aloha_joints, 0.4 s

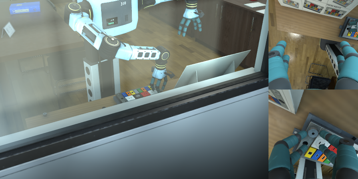R joints 65 -6 -101 72 -108 77 -25, 357 99 66, -8 -3 -100, 29 -96 1, 26, tips 18 -21 131, 19 21 131, -19 21 131, -19 -21 131. L joints 118 98 -103 133 -83 103 -54, 322 361 337, 0 0 -100, 0 -100 0, 112, tips 19 66 131, 19 -66 131, -19 -66 131, -19 66 131. Torso joints 788. Base. Camera 1537 -896 966, -71 49 -51, 59 81 -3
[2.051, 1.705, -1.793, 2.317, -1.442, 1.797, -0.938, 1.00, 0.019, 0.066, 0.131, 0.019, -0.066, 0.131, -0.019, -0.066, 0.131, -0.019, 0.066, 0.131, 1.127, -0.099, -1.766, 1.256, -1.882, 1.347, -0.436, 0.23, 0.018, -0.021, 0.131, 0.019, 0.021, 0.131, -0.019, 0.021, 0.131, -0.019, -0.021, 0.131, 0.788, 0.000, 0.000, 0.000]

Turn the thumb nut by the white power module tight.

[2.053, 1.704, -1.792, 2.316, -1.440, 1.800, -0.937, 1.00, 0.019, 0.066, 0.131, 0.019, -0.066, 0.131, -0.019, -0.066, 0.131, -0.019, 0.066, 0.131, 1.200, -0.116, -1.848, 1.255, -1.850, 1.336, -1.422, 0.23, 0.018, -0.021, 0.131, 0.019, 0.021, 0.131, -0.019, 0.020, 0.131, -0.019, -0.021, 0.131, 0.787, 0.000, 0.000, 0.000]
